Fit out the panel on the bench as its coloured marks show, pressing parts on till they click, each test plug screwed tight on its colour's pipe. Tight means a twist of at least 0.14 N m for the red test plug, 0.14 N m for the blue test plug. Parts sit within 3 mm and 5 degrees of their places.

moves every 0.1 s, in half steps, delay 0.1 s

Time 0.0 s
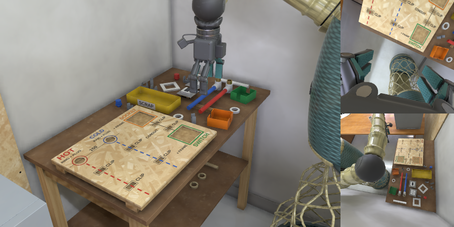C530 R526601475501600500545499589112e566527586

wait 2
R499502498501502502500
R497506495502504506500
R495510493502504510500
R493512493504506512500e500492490
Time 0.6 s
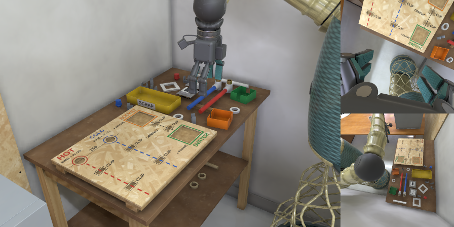C530 R525602474498600501547500588112e566526585

R489512491503510515500e500490486
R486516488502512520500e500486483
R487518485503510525500e502482479
R486520483501510526500
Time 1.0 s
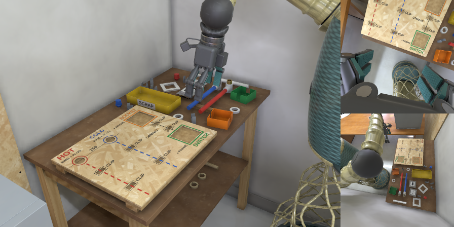C530 R522605472485599504553505585112e567523582

R483520480498512528500
R481520479496512532500
R481522479494510533500
R476520480490508534500e513468469
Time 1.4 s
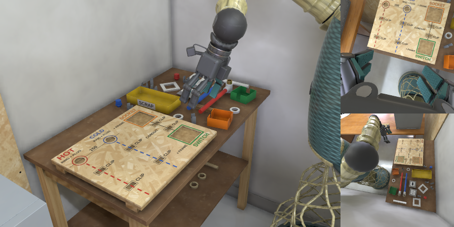C530 R518611467461592505558520579112e568517575

R471520484487506534500e516462471
R470518489483502532500e520460473
R468518496479500529500e524460478
R466518507480496527500e529458482
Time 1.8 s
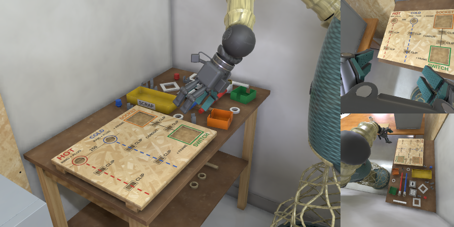C530 R512614465443582497554540574112e570511570

R465518520481492521500e534456486
R470520534482490515500e539454490
R478520545481488508500e543454492
R491522553484486502500e545454495
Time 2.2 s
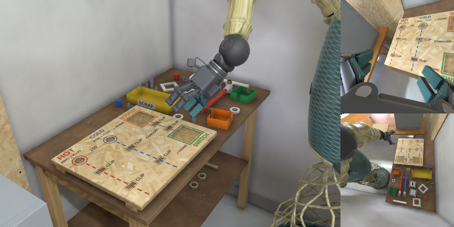C530 R505619469432572482543558570112e577502566

R502522562488486496500e547454494
R515526573492486489500e549454490
R526528582496486483500e550454487
R539530590501490477500e550456484
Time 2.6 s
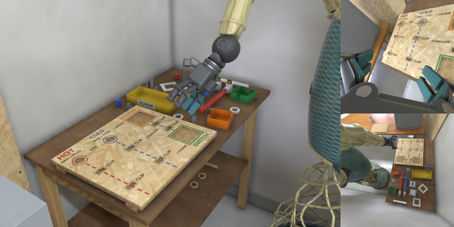C530 R507625486440573468538562569112e589491565

R549530597505494472500e551458481
R555526606506496471500e551460479
R562522613510498469500
R567518616514502468500
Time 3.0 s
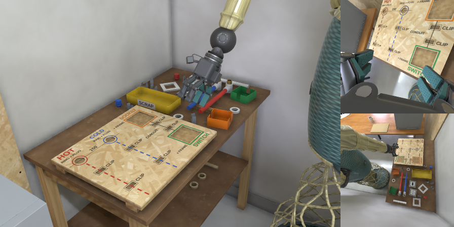C530 R517631505455583468546552572112e597485564

R571514614516506467500e544468476
R571510611517508468500e542470476
R570504610518510470500e540474477
R569498601519512472500e535476477
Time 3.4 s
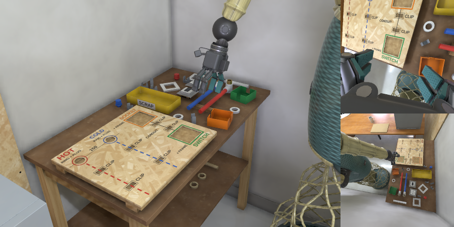C530 R533634530475594479559533574112e607478562

R566494593519512475500e531480478
R559492583518512477500e528482480
R551490572515510480500e522486482
R544490559513508484500e517488483
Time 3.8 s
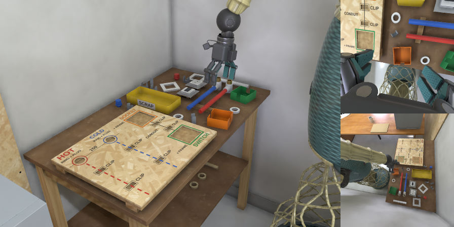C530 R547633550491599492569512571112e615474560

R535492546511508488500e514492485
R526494533510506490500e509494489
R517496520507504493500e505496489
R506498508e501498492
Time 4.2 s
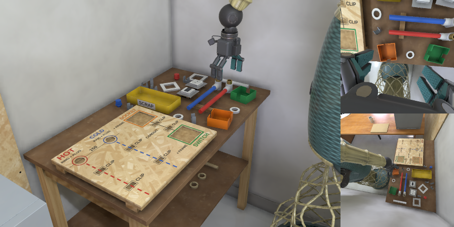C530 R554631560499600499573501568112e619472559

Re498500494
hold
hold
hold
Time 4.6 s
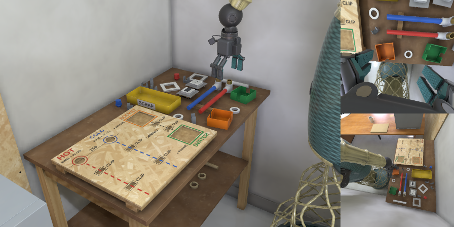C530 R555631560500600500574500568112e619471558

hold
hold
B500500504
B500500511
B500500519
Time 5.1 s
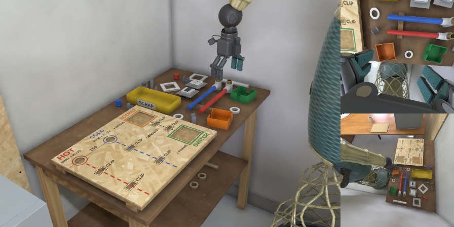C530 R554631559500600500573500569112e618471557

B500500526
B500500533
R499500498 B500500540
B500500547
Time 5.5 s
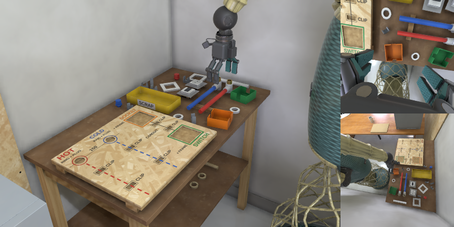C530 R548631550500600500567500574112e613471555

B500500553
R500498497 B500500559
R500498497 B500500564
B500500569
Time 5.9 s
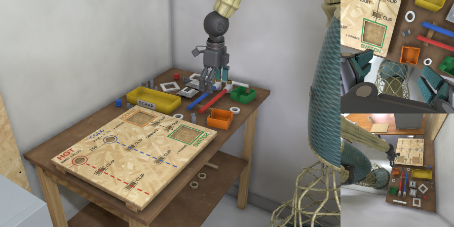C530 R537631530500600500554500584112e602471546

R499500498500498500500 B500500573
B500500576
B500500580
B500500582
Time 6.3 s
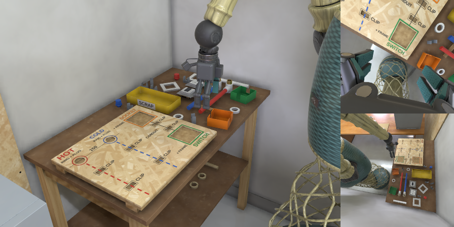C530 R528631498500600500530500595112e585471528

B500500584
B500500583
B500500583
R502500499 B500500583
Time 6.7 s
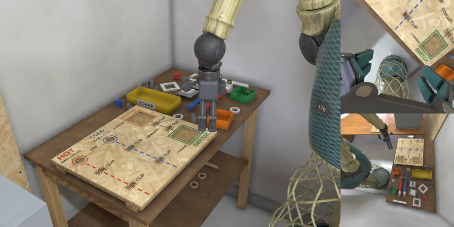C530 R527631464500600500505500600112e575471508

B500500583
B500500579
B500500576
B500500574
